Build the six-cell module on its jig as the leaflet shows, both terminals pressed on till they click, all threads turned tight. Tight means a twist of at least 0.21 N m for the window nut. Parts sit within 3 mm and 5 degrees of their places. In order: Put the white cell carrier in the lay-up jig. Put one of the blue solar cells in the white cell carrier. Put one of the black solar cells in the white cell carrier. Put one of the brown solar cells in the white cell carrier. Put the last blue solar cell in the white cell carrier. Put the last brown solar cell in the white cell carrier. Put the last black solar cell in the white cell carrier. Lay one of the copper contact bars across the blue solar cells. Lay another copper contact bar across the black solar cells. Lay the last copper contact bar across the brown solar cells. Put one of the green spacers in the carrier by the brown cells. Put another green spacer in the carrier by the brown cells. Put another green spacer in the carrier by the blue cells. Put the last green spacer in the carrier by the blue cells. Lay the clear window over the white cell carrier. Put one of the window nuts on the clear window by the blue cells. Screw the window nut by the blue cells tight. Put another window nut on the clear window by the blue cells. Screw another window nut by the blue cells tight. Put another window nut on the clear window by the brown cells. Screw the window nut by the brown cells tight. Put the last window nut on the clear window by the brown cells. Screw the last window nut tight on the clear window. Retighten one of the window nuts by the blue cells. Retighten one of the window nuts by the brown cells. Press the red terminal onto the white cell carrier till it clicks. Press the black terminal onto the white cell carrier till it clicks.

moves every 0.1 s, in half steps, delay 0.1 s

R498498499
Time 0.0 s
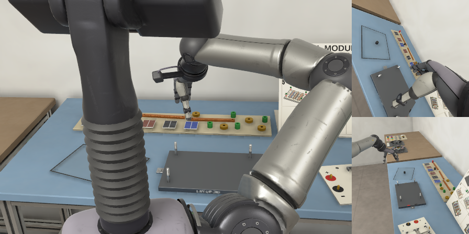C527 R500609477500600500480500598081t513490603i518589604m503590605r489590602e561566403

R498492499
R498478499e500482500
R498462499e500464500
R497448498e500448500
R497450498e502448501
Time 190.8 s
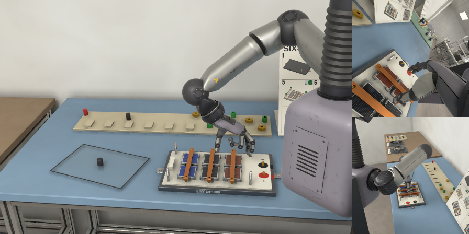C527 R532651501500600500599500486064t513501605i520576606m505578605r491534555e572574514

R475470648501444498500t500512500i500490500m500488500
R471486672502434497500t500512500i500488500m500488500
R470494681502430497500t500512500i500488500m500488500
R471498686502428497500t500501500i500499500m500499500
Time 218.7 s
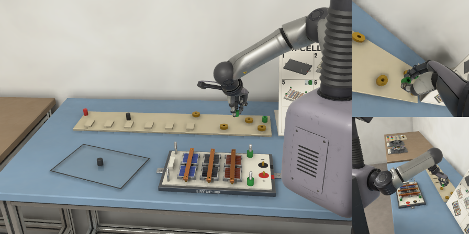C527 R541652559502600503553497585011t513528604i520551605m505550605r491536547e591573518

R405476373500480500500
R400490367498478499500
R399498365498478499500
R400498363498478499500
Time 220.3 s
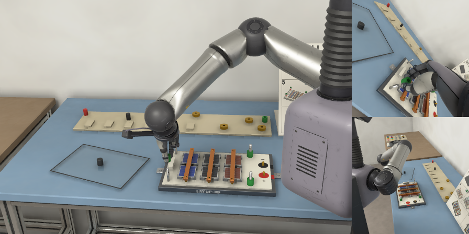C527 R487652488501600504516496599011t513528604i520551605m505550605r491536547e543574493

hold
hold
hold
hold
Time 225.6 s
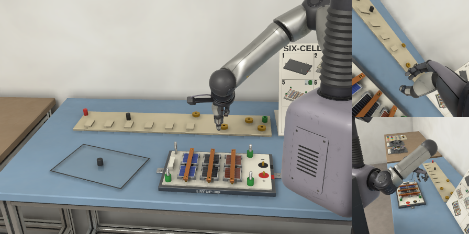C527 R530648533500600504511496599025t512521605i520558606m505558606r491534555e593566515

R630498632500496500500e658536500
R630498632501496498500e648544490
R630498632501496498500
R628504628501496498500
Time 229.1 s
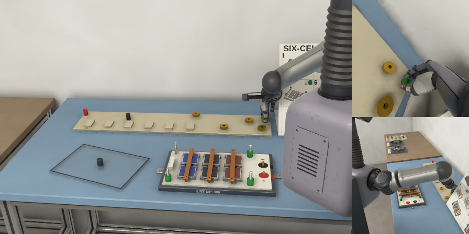C527 R569668573501600503514497599010t513528604i520550606m505550605r491534553e620583517

Rt501509498r500500498
Rr500500498
hold
Rr500501498
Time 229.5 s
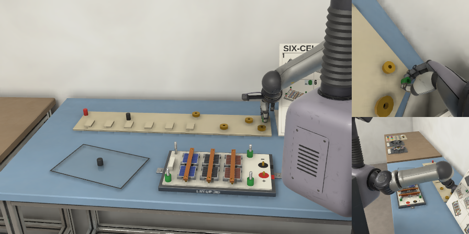C527 R569668573501600503514497599010t513527605i520550605m505550605r491534550e620583517

hold
R499486497
R499466497r500501498
R495436497e524488487
R487404491e527478482
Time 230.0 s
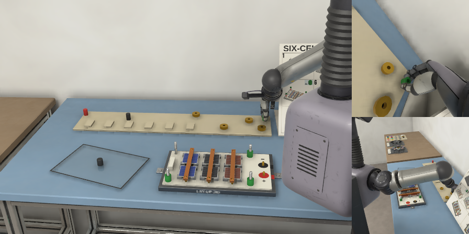C527 R569665573501600503514497599010t513527605i520550605m505550605r491535548e622582516

R464392475e513468485
R431404452e479458495
R400432431e442452506
R377462417e409454515
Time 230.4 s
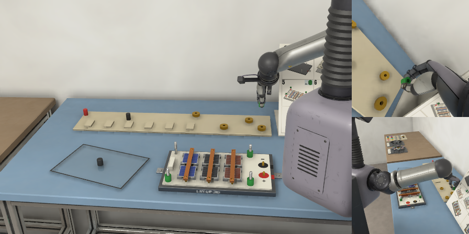C527 R561650568500600504514496599010t513527605i520550605m505550605r491536547e621576514

R367484411500502500500
R364496408
R362498407
R364500405
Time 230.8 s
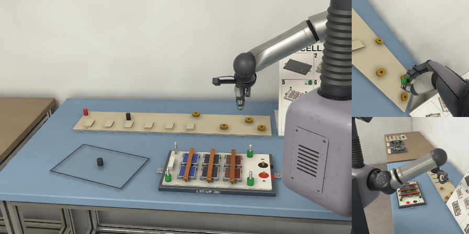C527 R540648554501600504515496599010t513527605i520550605m505550605r491536547e603570517

R364500405
R364500405
R364500405
R362500404
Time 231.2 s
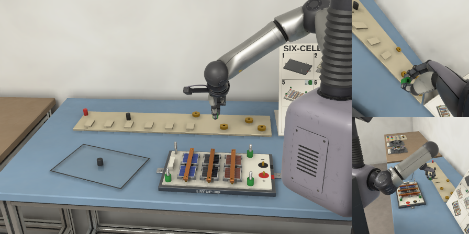C527 R519648540501600504515496599010t513527605i520550605m505550605r491536547e581568514

R365500407
R368500409500500500500e380526456
R391510422
R422526444
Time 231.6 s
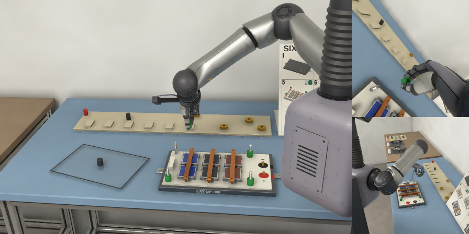C527 R498648527501600504515496599010t513527605i520550605m505550605r491536547e562571508

R455532466
R480524484
R493512493
Rm500496499r500501499
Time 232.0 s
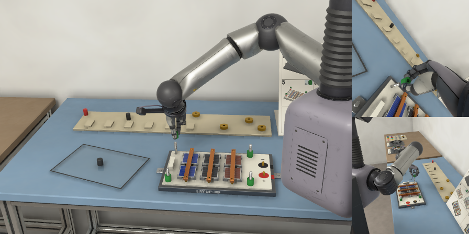C527 R493652523501600504515496599010t513527605i520550605m505550605r491536547e556575506

hold
hold
hold
hold
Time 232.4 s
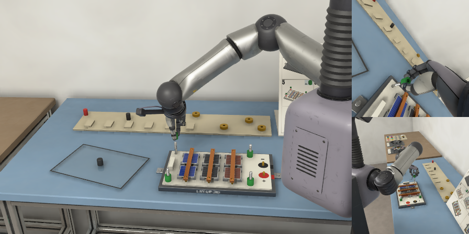C527 R493653523501600504515496599010t513527605i520550605m505550606r491537547e556575506

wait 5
R499506497498500499500
R499512497
R499514497
R501512498
R501510498
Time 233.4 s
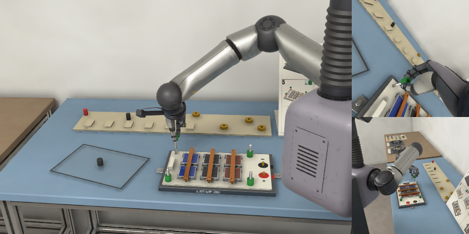C527 R492655523501600503515497599010t513527605i520550605m505550606r491537547e555576506

R501512498
R499518497
R499528497
R499540497
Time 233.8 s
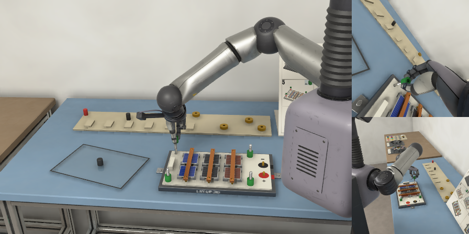C527 R493657523501600503515497599010t513527605i520550605m505550606r491537547e554577506

R501546498
R501544498
R501534498
hold
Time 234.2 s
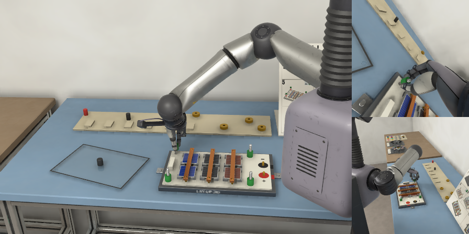C527 R493663523501600503515497599010t513527605i520550605m505550606r491537547e553581506

hold
R501502498
hold
hold
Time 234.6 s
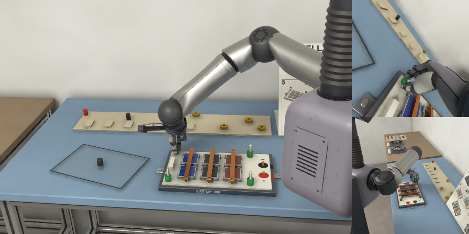C527 R493665523501600503515497599010t513527605i520550605m505550606r491537547e552582506

Rt501505499i500497499m500498499
Rt500501500i500499500m500499500
Rt500499500i500502500m500502500
Rt500497500i500503500m500503500
Rt500496500i500504500m500504500
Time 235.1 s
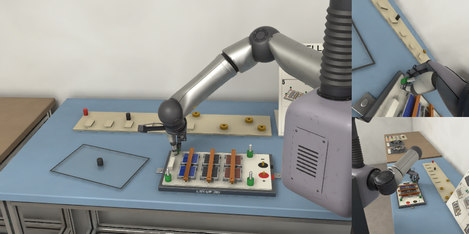C527 R493666523501600503515497599013t513526605i520552606m505552606r491537547e552582506

Rt500494500i500506500m500507500r500499502
Rt500497500m500505500r500499504
Rr500499505
Rr500499505
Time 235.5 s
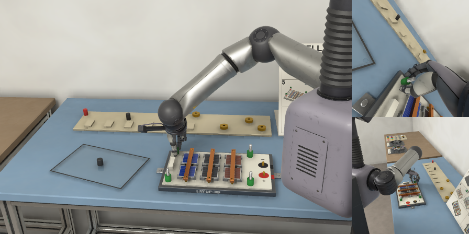C527 R493666523501600503515497599024t512521605i520557606m505558606r491535549e552582506

Rr500499504
Rr500499503
Ri499500500r500499502
hold
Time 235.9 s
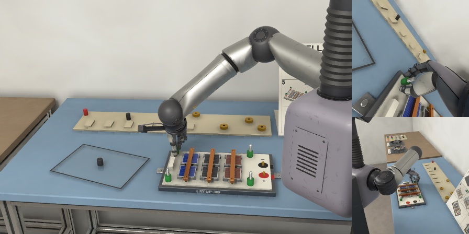C527 R493666523501600503515497599025t512521605i520558606m505558606r491534555e552582506

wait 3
R499480497
R499460497
R499432497
R499414497
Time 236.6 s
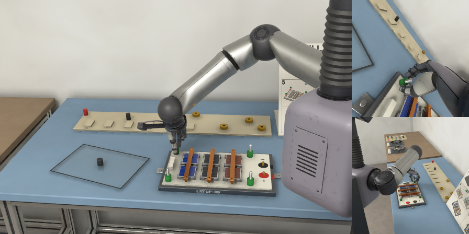C527 R493661523501600503515497599025t512521605i520558606m505558606r491534555e554579506

R499414497
R501426498
R501450498
hold
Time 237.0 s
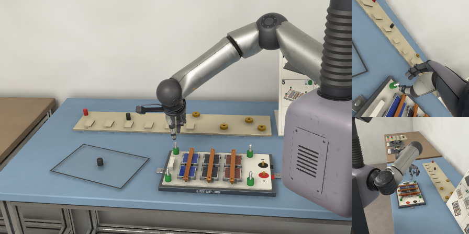C527 R493649523501600503515497599025t512521605i520558606m505558606r491534555e557573506

hold
hold
hold
B501500500
B509503500
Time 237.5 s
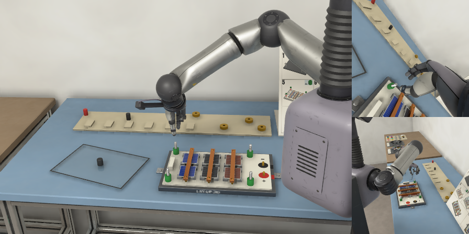C527 R493648523501600503515497599025t512521605i520558606m505558606r491534555e557572506

B523508500
B536512500
B539513500
B531510500
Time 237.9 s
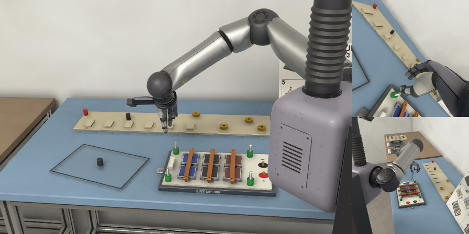C527 R479649531502600503515497599025t512521605i520558606m505558606r491534555e546572512

B516505500
R511490491500500500500
hold
hold
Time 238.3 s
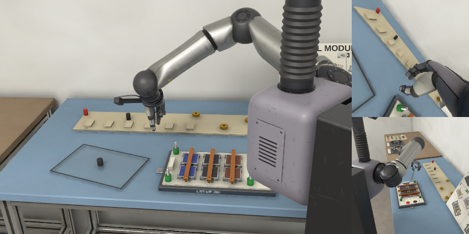C527 R479647531501600503515497599025t512521605i520558606m505558606r491534555e543572514

hold
R493504503
hold
hold
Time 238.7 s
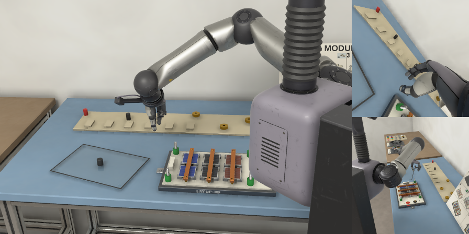C527 R478648531502600502515497599025t512521605i520558606m505558606r491534555e542572514

hold
hold
hold
R481498492500484500500
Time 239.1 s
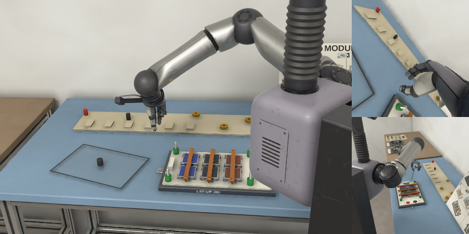C527 R478648531502600502515497599025t512521605i520558606m505558606r491534555e542572514

R460498484500466500500
R428498474500438500500
R403498467502418501500
R388498461501402503500
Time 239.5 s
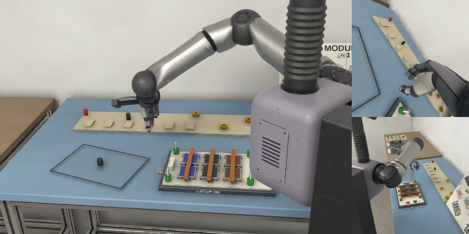C527 R469648529501600502490498599025t512521605i520558606m505558606r491534555e540573513

R378498459501394503500
R374498457501390503500
R373498458501390503500
R378512459501394503500
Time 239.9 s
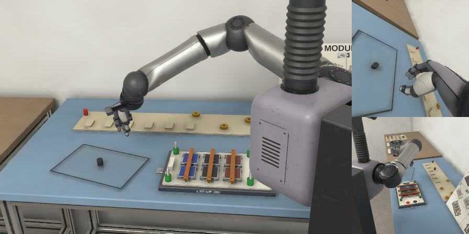C527 R450648522500600502438498578025t512521605i520558606m505558606r491534555e536578511

R389530464499404504500
R421554474499432504500
R454568485501460506500
R483556493
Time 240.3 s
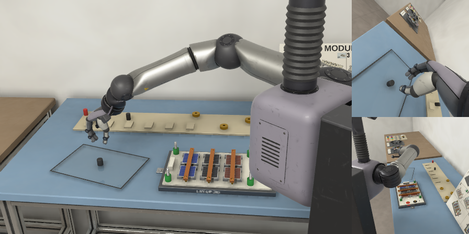C527 R436654518498600501411498546025t512521605i520558606m505558606r491534555e530589509

R495534497
hold
R501504498500500500500
R501500498
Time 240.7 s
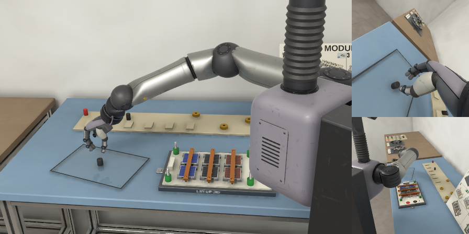C527 R435659518497600502410496543025t512521605i520558606m505558606r491534555e529592509

hold
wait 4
R502512497
R503526495
R503544495
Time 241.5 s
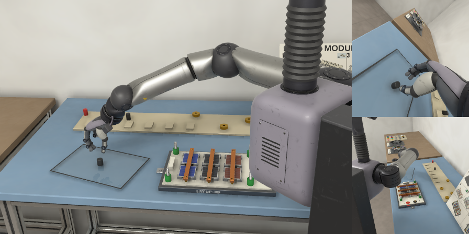C527 R435660518497600501410497543025t512521605i520558606m505558606r491534555e529593509

R503550495
R502546497
R501536496
R499520497
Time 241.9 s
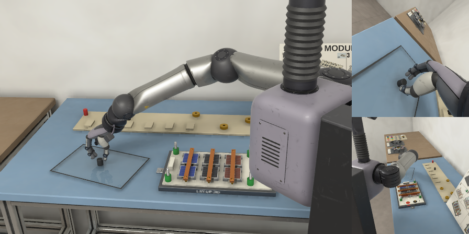C527 R436667517497600501410497543025t512521605i520558606m505558606r491534555e528597508

hold
R501502498
hold
hold
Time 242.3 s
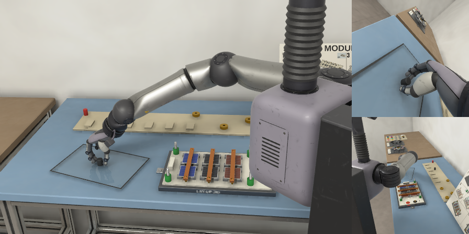C527 R436669517497600501410497543025t512521605i520558606m505558606r491534555e528598507

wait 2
Rt500506500i500495500m500494500
Ri500494500
Rt500506500i500494500m500493500
Rt500501499i500494499m500493499
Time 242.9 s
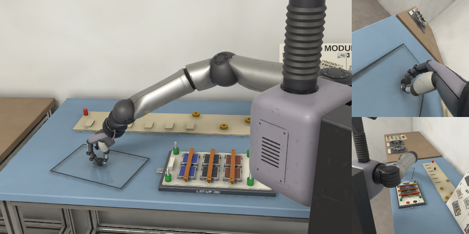C527 R436669517497600501410497543015t513525605i520553606m505553606r491534555e528598507

Ri500494499m500493499
Rt500506498i500498499m500497498
Rt501515496i500497499m499497498r500500499
Rt502521494i499495498m499494497r500500497
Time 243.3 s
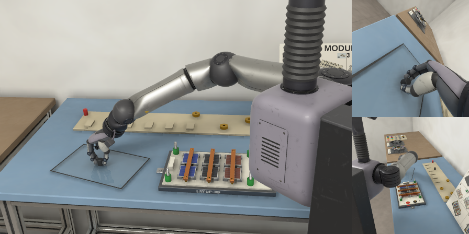C527 R436669517497600501410497543012t512526604i520550605m505550606r491534555e528598507

Rt502520493i499493497m499492496
Rt502518494i498492497m500491496
Rr500500498
Rr500500498
Rr500500498
Rr500501498
hold
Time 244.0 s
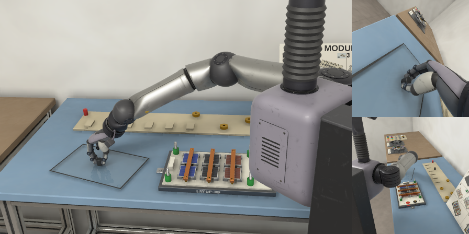C527 R436669517497600501410497543011t513528604i520551605m506551606r491534549e528598507

hold
Rr500501498
hold
R502496497
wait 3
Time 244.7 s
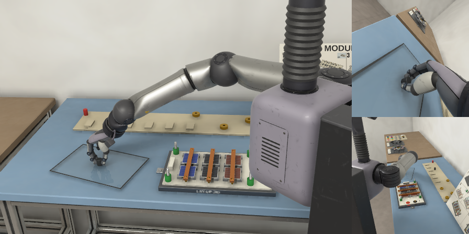C527 R436669517497600501410497543011t513528604i520551605m506551606r491535547e528598508

R501482498
R501466498
R501442498
R504424498500502500500
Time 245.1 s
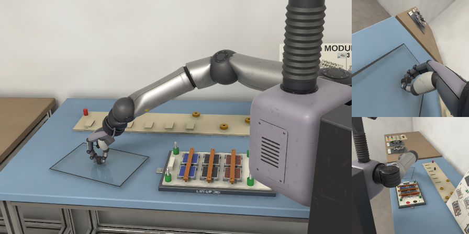C527 R436666517497600501410497543011t513528604i520551605m506551606r491535547e529595508

R512404496500512500500
R525396493500522500500
R540410491500538500500
R552436488500550500500
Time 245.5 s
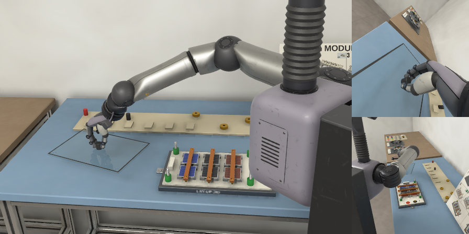C527 R439650516497600502416497554011t513528604i520551605m506551606r491535547e532585510

R560466488501558498500
R562484487501562498500
R562492487501564498500
R564496486500564500500
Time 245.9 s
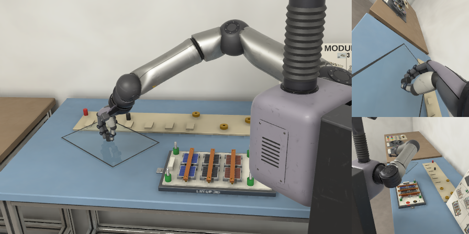C527 R448647515498600502435497576011t513528604i520551605m506551606r491535547e534576509

R564496486500564500500
R564498486500564500500
R564496486501564498500
R564498486501564498500
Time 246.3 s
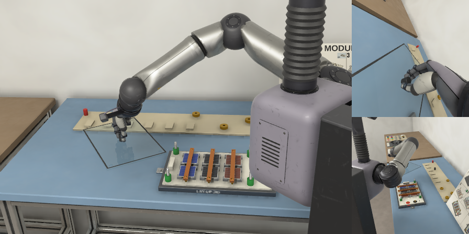C527 R457647513499600503464497593011t513528604i520551605m506551606r491535547e534573507

R564498486501564498500e497494493
R564498486501564498500
R565498484500564500500
R564498486500564500500
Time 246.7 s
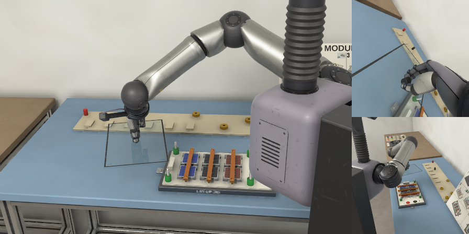C527 R467647511500600503498497600011t513528604i520551605m506551606r491535547e534572506

R562496484500564500500
R564498486501564498500
R564498486501564498500
R564498486499562497500
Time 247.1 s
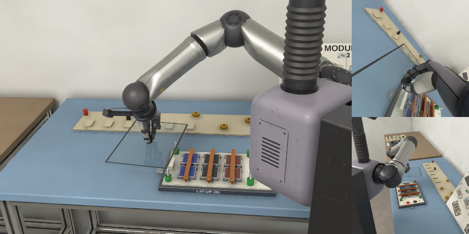C527 R477647509501600503532497595011t513528604i520551605m506551606r491535547e534571506

R564496486498562499500
R564496486500562500500
R564496486500564500500
R562498487501564498500
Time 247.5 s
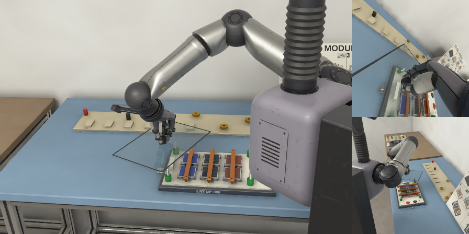C527 R487647507502600503562497578011t513528604i520551605m506551606r491535547e535571508

R562498487501564498500
R564498486499564497500
R564496486500564500500
R564496486500564500500
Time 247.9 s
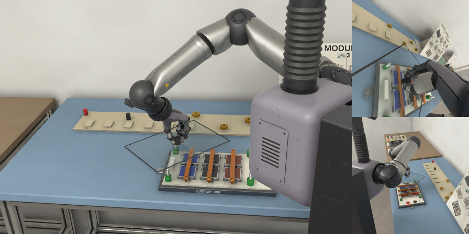C527 R498647505503600502587497549011t513528604i520551605m506551606r491535547e539571511

R564496486500564500500
R562498487500564500500
R562498487498562499500
R561496486498562499500
